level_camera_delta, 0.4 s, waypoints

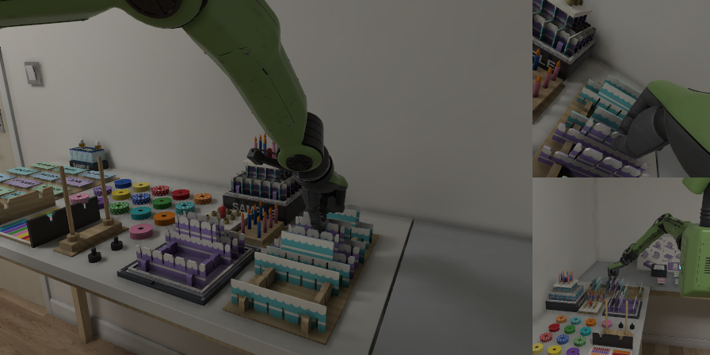R 99 289 638, 4 99 10, 54 -11 83, 0, tips 15 41 124, 16 54 126, 7 44 66, -10 41 59. Base. Camera 367, 0 29 96, 100 0 0

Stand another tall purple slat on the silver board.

R499455500500500500501t501507498i501493498m500500500r500499500 B500500500
